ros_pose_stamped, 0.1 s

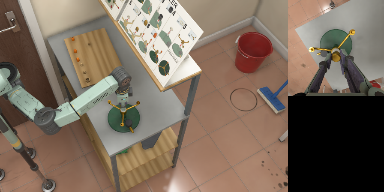R 627 -381 137, 0 0 -100, 52 85 0, 24. Base. Camera 175 -1109 1601, 33 41 -85, 80 -60 2
pose: {position: {x: 0.6265, y: -0.3813, z: 0.1374}, orientation: {x: 0.273, y: 0.962, z: 0.001, w: 0.000}}
gripper: {position: 0.0241}
base: {forward: 0.0000, left: 0.0000, turn_left: 0.000}

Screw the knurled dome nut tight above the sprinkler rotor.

pose: {position: {x: 0.6265, y: -0.3813, z: 0.1284}, orientation: {x: 0.272, y: 0.962, z: 0.001, w: 0.001}}
gripper: {position: 0.0121}
base: {forward: 0.0000, left: -0.0001, turn_left: 0.000}
